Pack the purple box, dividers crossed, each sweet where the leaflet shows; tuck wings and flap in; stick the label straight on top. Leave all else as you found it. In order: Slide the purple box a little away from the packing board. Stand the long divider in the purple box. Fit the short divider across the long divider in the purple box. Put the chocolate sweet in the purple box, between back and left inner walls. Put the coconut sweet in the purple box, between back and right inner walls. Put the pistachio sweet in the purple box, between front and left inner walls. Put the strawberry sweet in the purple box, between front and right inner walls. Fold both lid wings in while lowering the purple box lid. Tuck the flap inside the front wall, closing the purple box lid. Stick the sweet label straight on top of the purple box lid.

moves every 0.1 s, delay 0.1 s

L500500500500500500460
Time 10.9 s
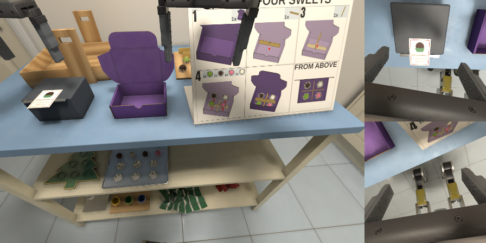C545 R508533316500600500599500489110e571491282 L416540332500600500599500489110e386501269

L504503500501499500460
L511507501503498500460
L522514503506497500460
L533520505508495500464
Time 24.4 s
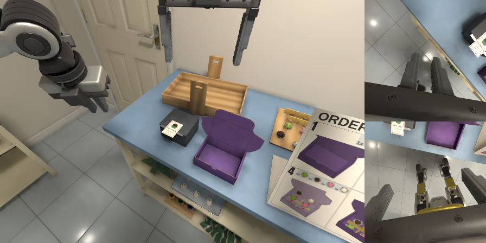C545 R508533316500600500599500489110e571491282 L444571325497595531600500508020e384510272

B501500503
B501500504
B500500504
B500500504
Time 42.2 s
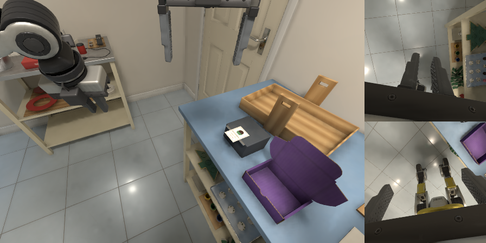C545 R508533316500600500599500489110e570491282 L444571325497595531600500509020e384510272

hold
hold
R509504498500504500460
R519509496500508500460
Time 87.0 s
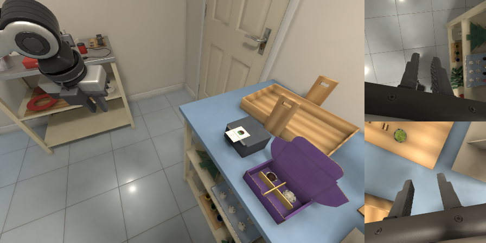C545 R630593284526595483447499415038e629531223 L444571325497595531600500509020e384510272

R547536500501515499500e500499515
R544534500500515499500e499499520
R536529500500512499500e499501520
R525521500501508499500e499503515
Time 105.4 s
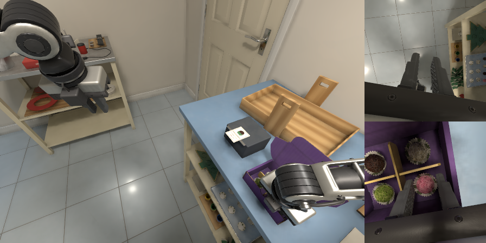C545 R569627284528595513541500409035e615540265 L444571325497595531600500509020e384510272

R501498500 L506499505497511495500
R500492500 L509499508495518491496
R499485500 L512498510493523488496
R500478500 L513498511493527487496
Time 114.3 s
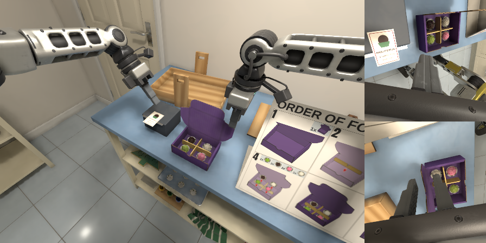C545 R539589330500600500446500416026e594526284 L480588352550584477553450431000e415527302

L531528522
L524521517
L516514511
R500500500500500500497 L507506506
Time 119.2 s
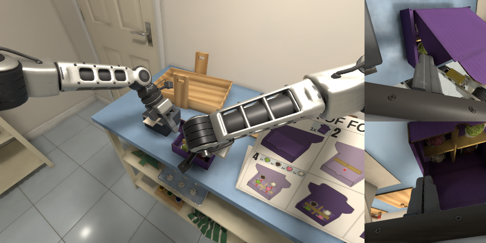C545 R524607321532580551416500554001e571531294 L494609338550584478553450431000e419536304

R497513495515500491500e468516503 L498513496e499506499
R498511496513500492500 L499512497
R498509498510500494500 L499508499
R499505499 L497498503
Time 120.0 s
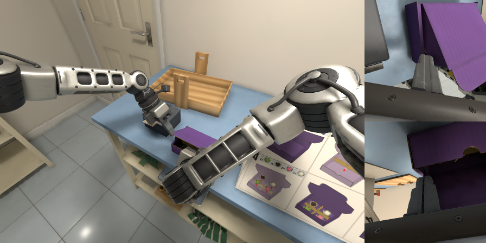C545 R523613319544555570416499554001e554540296 L491609339550584478553450431000e417536303

L512461483e494472497
L523476472
L528493467
L519508472
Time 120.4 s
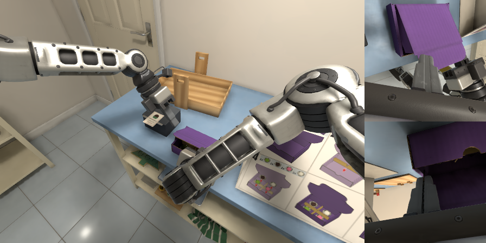C545 R523613319544555570416500554001e554540296 L495594333550584478553451431000e414526302

L506516481
L498519489
L498515495
L499509498
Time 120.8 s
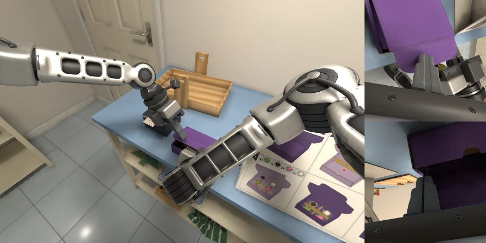C545 R523613319544555571416500554001e554540296 L500599324550584478553451431000e414527302

L500503500
L502493503e503495501
R500500500 L507485508500501500500e508493503
L521489518501505498500e525501510
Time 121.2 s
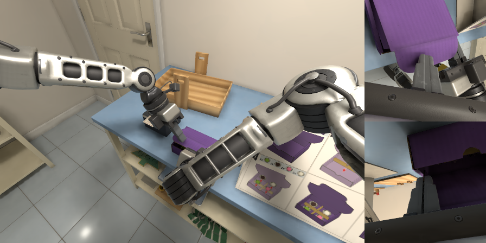C545 R523613319545555571415500553001e554540296 L500600323550584478553450431000e415528302

L535501525502510497500
L542513529502513497500
L542518527502513497500
L533517520502510498500
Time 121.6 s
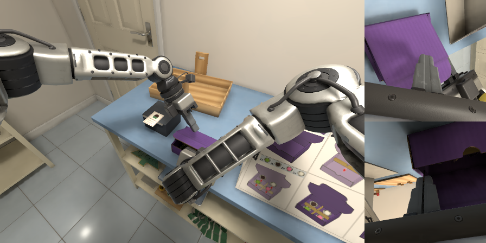C545 R523613319544556570415500553001e554539296 L513599333549583473542450424000e430532307

L523512513502507498500
L511506508
hold
L500500501501500500500
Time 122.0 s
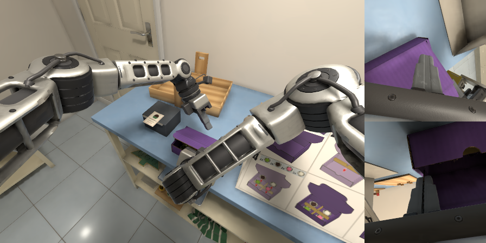C545 R522613319544556570415500553001e554539296 L523604339549582469532450419000e447540307

hold
L500501501500500500540
L501508502500500500540
L502516503500500500540
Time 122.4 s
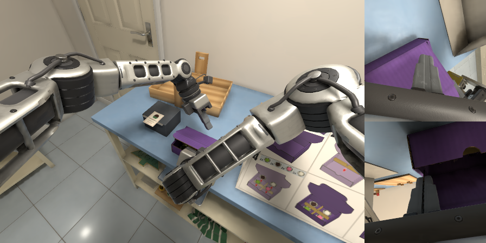C545 R523613319544556570415500553001e554539296 L523604340549582469532451419003e447540308

L502521502500500500532
L500522500e507510498
L498517498
L497510497
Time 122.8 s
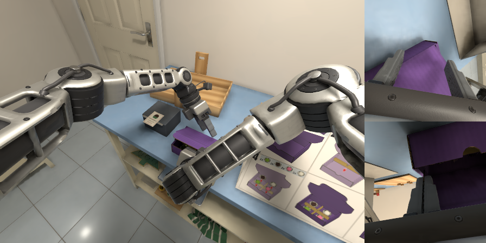C545 R523613319544556570415500553001e554539296 L524612340549582469532451419066e450545307

hold
hold
L500501499
hold
R500501500500500501512
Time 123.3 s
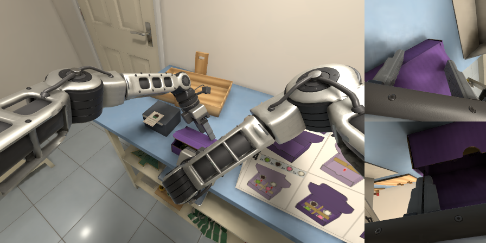C545 R523613319544556570415500553001e554539296 L523615339549582470532451419066e449546307

hold
hold
hold
R499499499
R497495495
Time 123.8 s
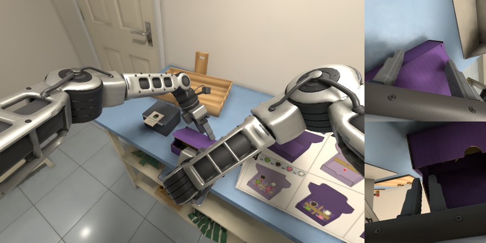C545 R523613319544556570415499553013e554539296 L523615339549582469532451419066e449546307

R492490488
R486483478500501499500
R480476472499501500500
R474472477496500502500e485489500
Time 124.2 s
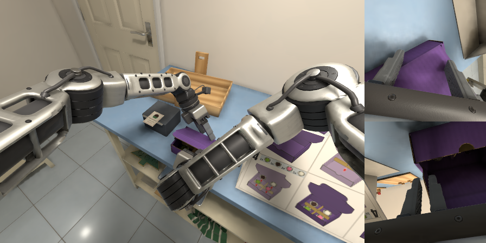C545 R519609314544556570416499554013e552539296 L523615339549582469532451419066e449546306

R470470488492500505500e485475500
R470475506488500507500e496472500 Le500501500
R473483521486499508500e505481500
R481494524489500506500
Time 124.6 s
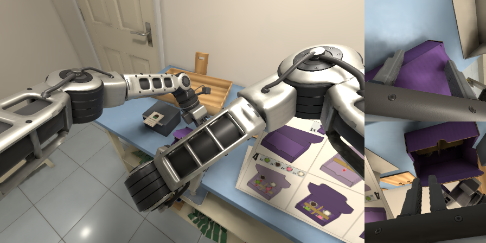C545 R507597309540566564416500554013e547531296 L523615339549582469532451419066e450546307

R489501518495500503500
R495503509
hold
hold
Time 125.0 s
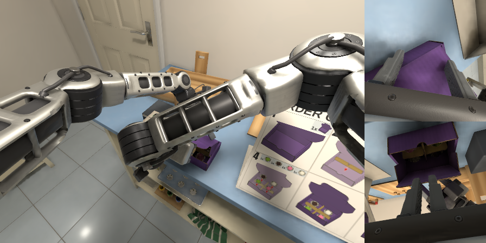C545 R501595316536574556416500554013e548528296 L523614339549582469532451419066e449545307

hold
R501500503500501500500 L498499497500501500500
R502499506500502500500 L497497495500502500500
R502501506 L497497497
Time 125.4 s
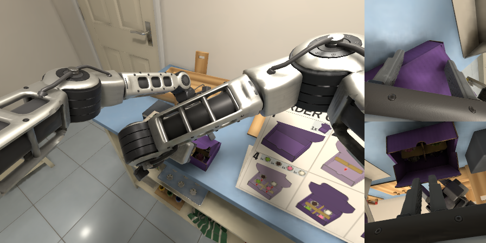C545 R502595317537574556416500554013e548529296 L522614338548582469531451419066e449545307

R502504504
R501508502
R501512501 L500501499
R499520499 L500503498
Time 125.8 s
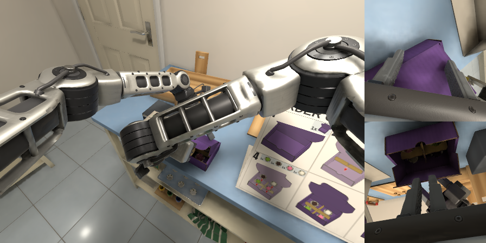C545 R502597318537574556416500555013e548529296 L522613338548582469530451418067e447545307

R499526498 L500504498
R500525500 L500505498
R503520504
R504515507
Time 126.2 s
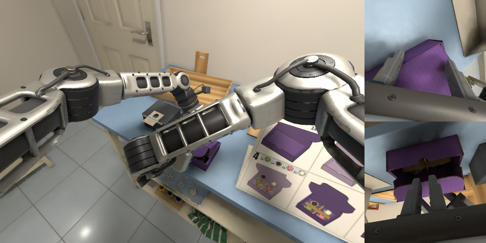C545 R501607317537574556416500555013e546535296 L522614338548582469530451418066e448545307

R505513508 L499503498
R505510507
R504509506 L499504498
R503508504 L500505499
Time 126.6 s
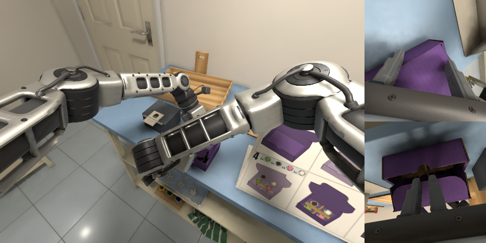C545 R503612320537574556416500555013e547538296 L522614338548582469530451418066e447545307

R501507502 L500506499
R500505500 L500506499
R500504499 L500507499
R500503500 L500508499
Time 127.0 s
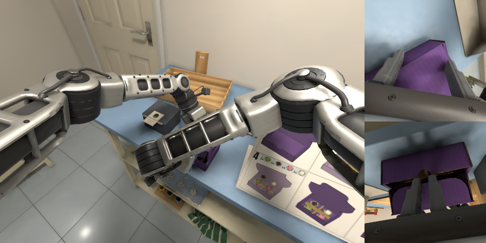C545 R504614321537574556416500555013e547539296 L522615338549582469530451418066e448546307

R499503500 L499508499
R499501499 L499508498
R499499498 L499508498
R497495496
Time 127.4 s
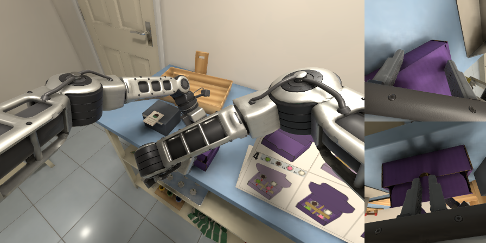C545 R503615320537574556416500555013e546540295 L522617338549582469530451418066e449548306

R495492494 L499506499
R496494495 L499506499
hold
R500500500
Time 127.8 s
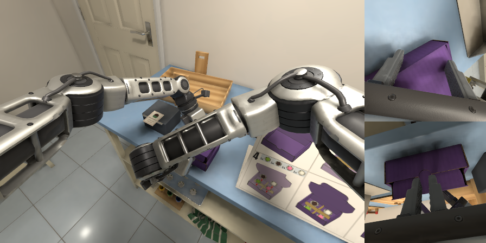C545 R502613318537574556416500555013e546539295 L522618338549581468530451418066e449548306

hold
R500500500500500500487 L500502499500500501460
L500494501e502492501
R500499500499500501500 L497483504
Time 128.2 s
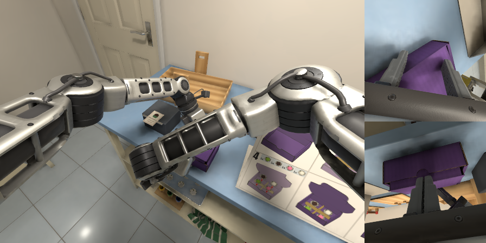C545 R502613318537574556416500555000e545539295 L522618338548582468530450419041e449548306

R499494498496500503500 L483473510
R499488497491500506500 L467469515501500500500
R499484500485500510500 L455470521508501501500
R501485503480500513500 L451476524516503503500e457471499
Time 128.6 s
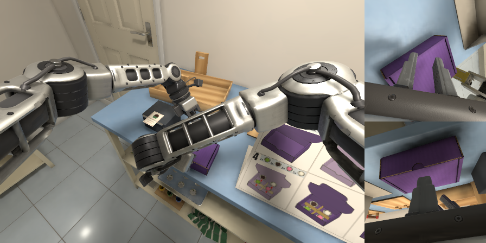C545 R502610317532581549416500555000e549538296 L512607343548583470530452417026e443542307

R506493509477500515500 L454483527524504504500e458469496
R510503514476500516500 L458489527530505505500
R510512514480500514500 L461489526532506506500
R508516511486500510500 L463488523532506505500
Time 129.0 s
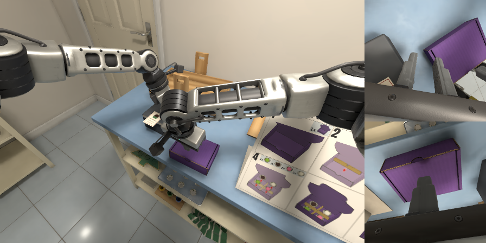C545 R504608322512597519417500555000e564537295 L493601354541591501526489404026e424530305

R504519507492500505500 L467490517531509501500
R502520503 L472494511530513497500e461494480
R500517500 L477496507530515497500
R500510500 L481496504529516498500
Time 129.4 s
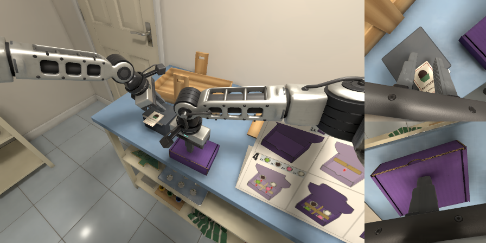C545 R506616324506599508416500555000e568543294 L480597361544583535512534407026e408524298

R500505500 L485497502529516499500
R501501500 L487498500529516500500
R501493500 L489498498529517500500
R501485501 L488497496529516500500
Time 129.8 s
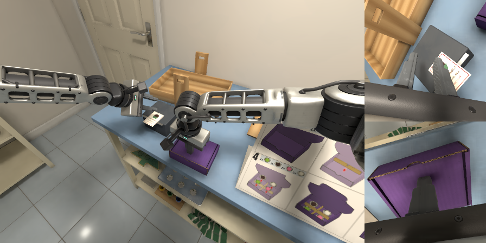C545 R506618324506599509416500555000e568544294 L474595361556562555492570429026e395528290

R505479504499500501500 L482499491525512498500
R511477507497500502500 L476501486521509495500
R518479510496500502500 L474503482519510494500
R526484516496500503500 L475505479520514496500
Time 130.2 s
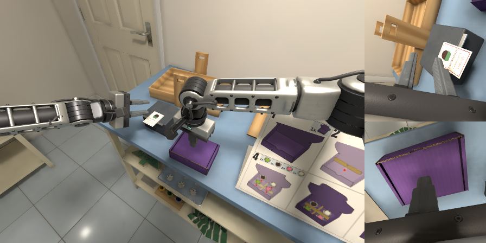C545 R509609326504600506416500555000e571541294 L466595356569538562486590459026e384543276

R530489518495500503500 L479506479520517498500
R524493514496500502500 L487505484515514499500
R515495509498500501500 L494503490509509500500e499506495
L498502496504504500500
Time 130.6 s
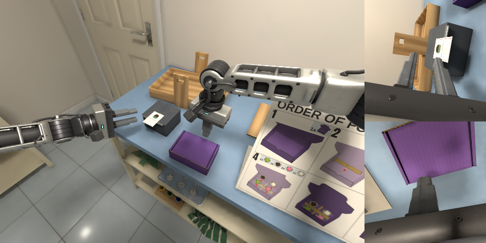C545 R520604332500600500416500555000e578538292 L458597348581522554483598486026e380548267

hold
hold
hold
hold
L501507501
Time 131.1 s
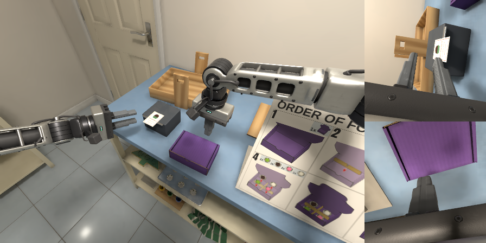C545 R521604333500600500416500555000e579538292 L458598348583521552482598489026e380549266

L502515501
L504523503
L506527505
L511521507
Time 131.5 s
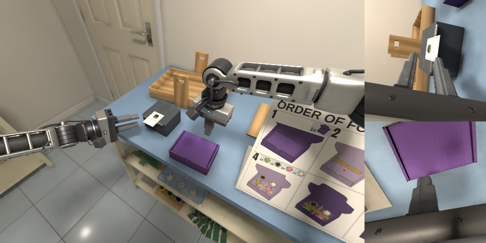C545 R521604333500600500416500555000e579538292 L459605349583521552482598488026e382553268

L514512509
L514506509
L512503508
L507501505
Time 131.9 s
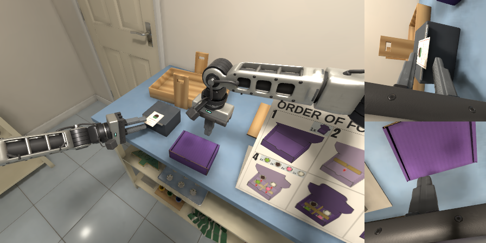C545 R521604333500600500416500555000e579538292 L464610352583521552483598489026e386559272

hold
hold
L500500500500500500474
hold
hold
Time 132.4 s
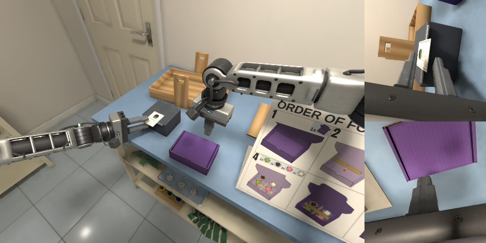C545 R521604333500600500416500555000e579538292 L465610353583521552482598489021e388559274

hold
hold
hold
L498496495
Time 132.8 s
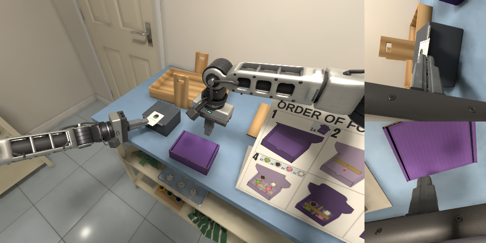C545 R521604333500600500416500555000e579538292 L465610353583520552483598488000e388559274

L495489489
L493479479
L498473473
L518480471
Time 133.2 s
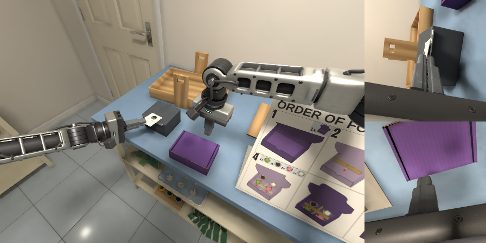C545 R521604333500600500416500555000e579538292 L464604347582521553483598488000e381554267

L538491472500500501500
L549500475500499501500
L550506477499499501500
L549512477499498501500
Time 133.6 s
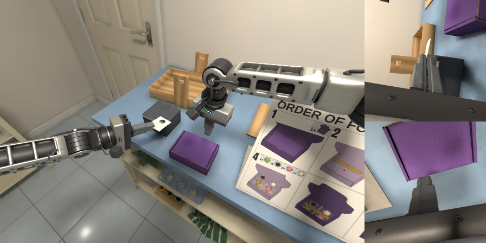C545 R521604333500600500416500555000e579538292 L477600337582522553481598488000e382560264

L548515478499498501500
L543516480499497501500e536554478
L538514483499498502500e536545478
L528512487499498501500e529531483
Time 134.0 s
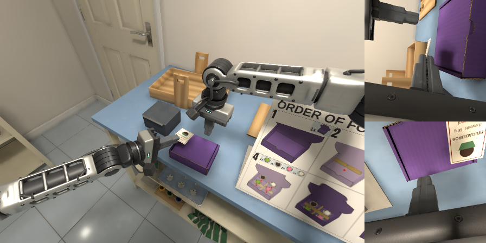C545 R521604333500600500416500555000e579538292 L497606328580524555480597486000e395582257

L519507491
L509504496
L503501499
L500500500500500501500
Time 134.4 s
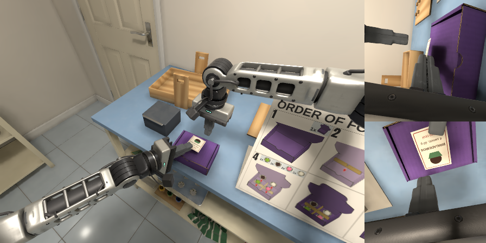C545 R521604333500600500416500555000e579538292 L506609324579525556480597485000e404592252

hold
hold
R494506500500498500500 L498505500
R487513501500496500500 L497510499
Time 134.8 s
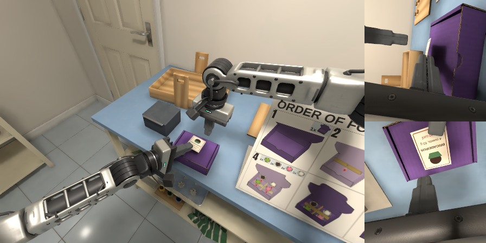C545 R521604333500600500416500555000e579538292 L506609324578526556479597485000e404592252

R482520501500495500500 L498512499500499500500
R483522501500496500500 L499511499
R489522500 L500507500
R495519500500499500500
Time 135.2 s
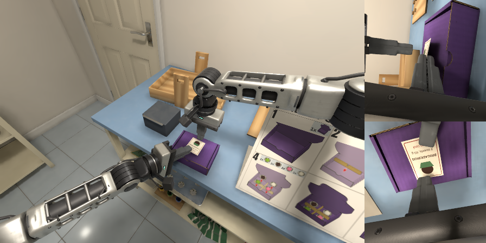C545 R514611333500600500413500550000e573542293 L505614323578526557479597485000e404592250

R499514500
R500509500
hold
R500504500
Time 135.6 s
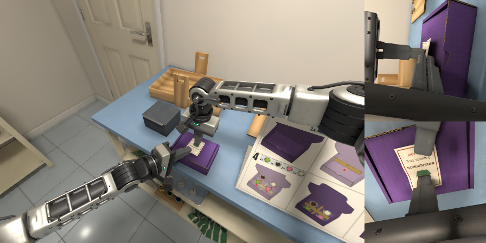C545 R513617333500600500413500549000e571545293 L505614324578526557479597485000e404592250

hold
hold
L500498500500500500513
L501495501
